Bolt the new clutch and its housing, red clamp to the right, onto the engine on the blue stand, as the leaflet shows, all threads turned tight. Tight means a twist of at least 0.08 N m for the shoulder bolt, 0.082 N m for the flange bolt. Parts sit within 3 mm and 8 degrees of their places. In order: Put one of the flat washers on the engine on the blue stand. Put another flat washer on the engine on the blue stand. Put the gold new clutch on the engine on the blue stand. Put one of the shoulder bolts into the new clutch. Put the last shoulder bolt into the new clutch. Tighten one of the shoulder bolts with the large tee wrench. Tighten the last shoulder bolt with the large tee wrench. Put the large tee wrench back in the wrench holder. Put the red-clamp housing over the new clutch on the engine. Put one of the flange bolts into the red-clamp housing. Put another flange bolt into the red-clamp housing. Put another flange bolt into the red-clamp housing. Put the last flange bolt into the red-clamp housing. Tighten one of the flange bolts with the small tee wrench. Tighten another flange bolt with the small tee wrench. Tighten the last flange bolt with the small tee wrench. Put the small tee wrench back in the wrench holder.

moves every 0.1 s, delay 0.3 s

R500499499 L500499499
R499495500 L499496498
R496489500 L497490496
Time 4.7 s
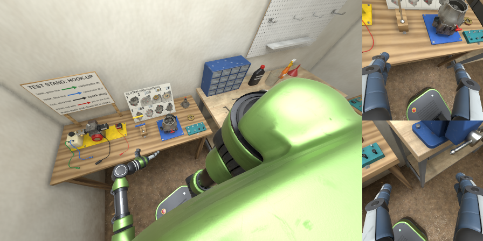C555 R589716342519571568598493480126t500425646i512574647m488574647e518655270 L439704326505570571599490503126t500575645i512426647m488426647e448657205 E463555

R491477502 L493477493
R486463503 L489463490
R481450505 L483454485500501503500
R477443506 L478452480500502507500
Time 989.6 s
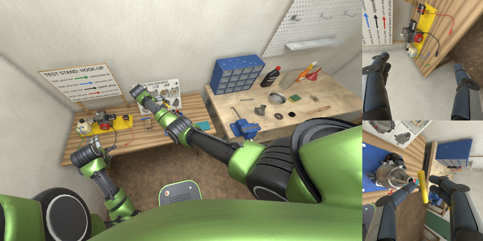C558 R465670395565559548547419535026t500478646i512521647m488521646e498618312 L383671310453565560539576449126t500575645i512426647m488426647e451655222 E488558

R503473494500480500500
R506480492500469500500
R509489490501458500500
R512495488501448499500
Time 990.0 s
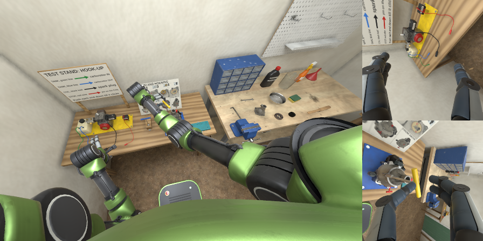C558 R464662393559559555544419539026t500478646i512521647m488521646e499622309 L383671310453565560539576449126t500575645i512426647m488426647e452655222 E488558

R515499488501440499500
R517499489501436499500
R519500492501434500500
R519499495501433500500
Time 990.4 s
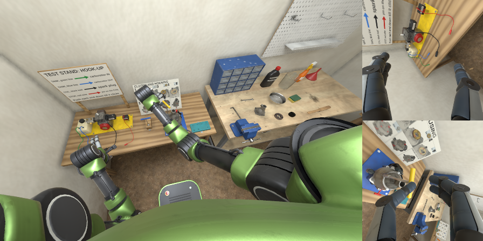C558 R465659391525559577520419556026t500478646i512521647m488521646e509636300 L383671310453565560539576449126t500575645i512426647m488426647e452655222 E488558

R518499499501433500500
R518499502501433500500
R517499505501433500500
R515499508501433500500
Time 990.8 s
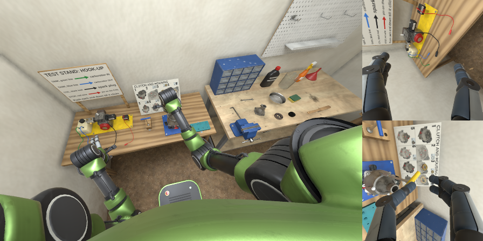C558 R469659389465559573475419553026t500478646i512521647m488521646e526646292 L383671311453565561539576449126t500575645i512426647m488426647e451655223 E488558

R514499511501433500500
R511499513501433500500
R509498514501435500500
R505500513501440500500
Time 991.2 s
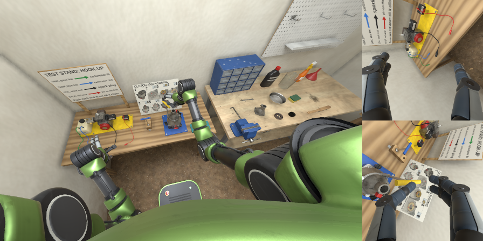C558 R473659390423558527445419520026t500478646i512521647m488521646e533644300 L383671311453565560539576449126t500575645i512426647m488426647e451655222 E488558

R503504511501451500500
R502511506501463499500
R501517502501477499500
R501521499501487499500
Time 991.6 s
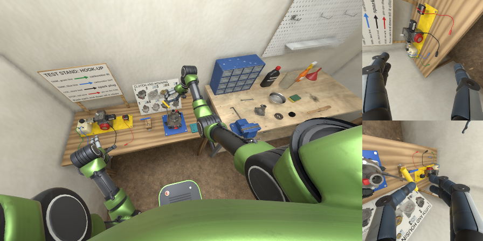C558 R476659394427558463449418474026t500478646i512521647m488521646e530622327 L383671310453565560539576449126t500575645i512426647m488426647e451655222 E488558

R500522498501493500500
R498520497501496500500
R495517495
R494513494
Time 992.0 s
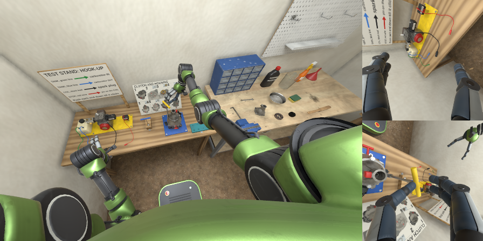C558 R476665395437558449455419463026t500478646i512521647m488521646e528613333 L383671310453565560539576449126t500575645i512426647m488426647e451655222 E488558

R494509493
R495505494
hold
hold
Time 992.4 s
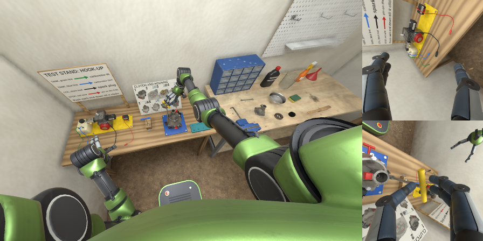C558 R475671394438558447456419461026t500478646i512521647m488521646e526611334 L383671310453565560539576449126t500575645i512426647m488426647e451655222 E488558

hold
hold
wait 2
R501499497
hold
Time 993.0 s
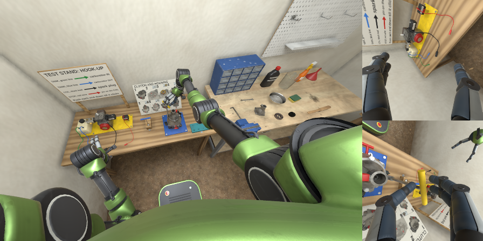C558 R474672393438558448456419461026t500478646i512521647m488521646e526612333 L383671310453565560539576449126t500575645i512426647m488426647e451655222 E488558

hold
hold
Rt500504500i500496500m500497500
Rt500506500i500495500m500495500
Rt500506500i500495500
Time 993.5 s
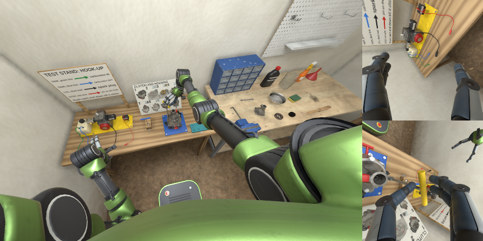C558 R474672393438558448456419461026t500478646i512521647m488521646e526612333 L383671310453565560539576449126t500575645i512426647m488426647e451655222 E488558

Rt500506500i500494500m500495500
Rt500506500i500495500m500495500
Rt500506500i500494500m500495500
Rt500501499i500499499m500495500
Rt500506498i500495498m500497499
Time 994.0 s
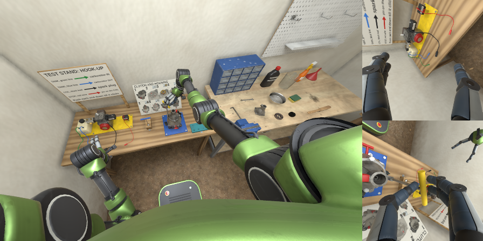C558 R474672393438558448456419461013t500485646i512515647m488516646e526612333 L383671310453565560539576449126t500575645i512426647m488426647e451655222 E488558

Rt500516492i500487494m500489495
Rt500526486i500480491m500482491
R500499498500501500500t500528484i500478490m500479490
R500499497500508500500i500478490
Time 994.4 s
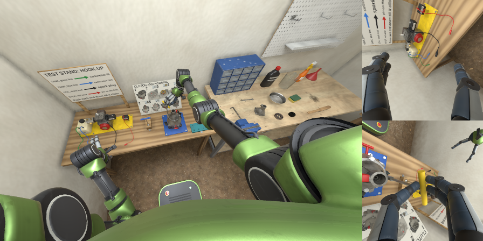C558 R474672393438558448456419461010t500486646i512514647m488514647e526612333 L383671310453565560539576449126t500575645i512426647m488426647e451655222 E488558

R500499495499517499500t500526485
R500500493499529499500
R499500491499538499500m500479490
R498500490500547500500
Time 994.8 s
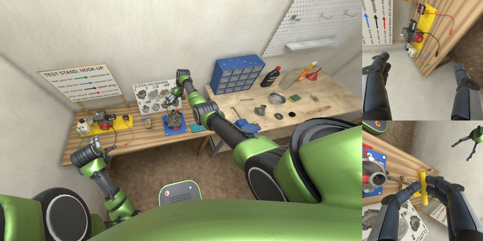C558 R473672393434559453453419465008t500488645i512513646m488513646e527617330 L383671310453565560539576449126t500575645i512426647m488426647e451655222 E488558

R496500490500553500500
R494500491500556500500
R493500492500558500500
R492500494500559501500
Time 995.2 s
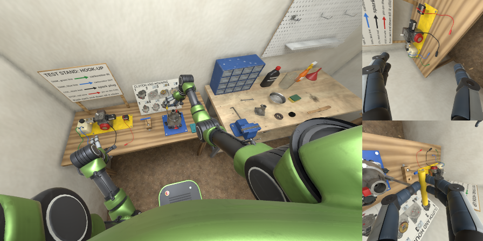C558 R472672391421559484442419488007t500488645i512513646m488513646e531631319 L383671310453565560539576449126t500575645i512426647m488426647e451655222 E488558

R491500495500559501500
R491500497500559501500
R491500499500559500500
R491499500500559500500
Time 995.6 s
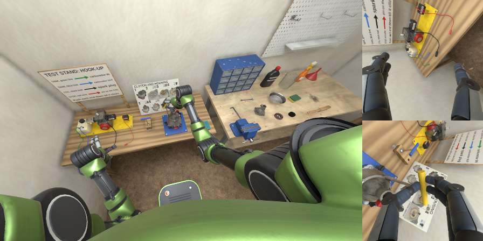C558 R470672391428559537447419527007t500488645i512513646m488513646e533644299 L383671310453565560539576449126t500575645i512426647m488426647e451655222 E488558

R492499502500559500500
R492500504500559500500
R493500505500559501500
R495499506500559500500
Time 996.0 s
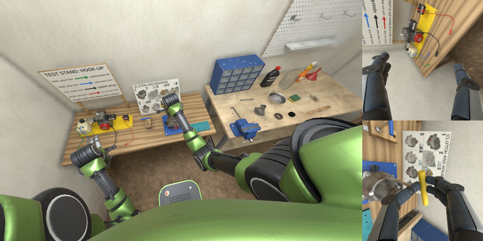C558 R467672392468559574476419554007t500488645i512513646m488513646e528647291 L383671311453565560539576449126t500575645i512426647m488426647e451655223 E488558

R496499506500559500500
R498499506500555500500
R499499506500549501500
R501499504501538501500
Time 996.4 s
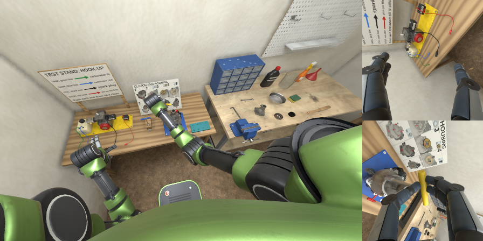C558 R466672395530559575521419555007t500489645i512513646m488513646e511637300 L383671311453565560539576449126t500575645i512426647m488426647e451655223 E488558

R502498502500527501500
R502498500500516501500
hold
R502499499
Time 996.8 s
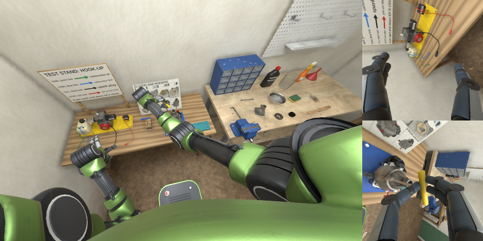C558 R467672396560558554543419539007t500489645i512513646m488513646e501624309 L383671310453565560539576449126t500575645i512426647m488426647e452655222 E488558

hold
hold
hold
hold
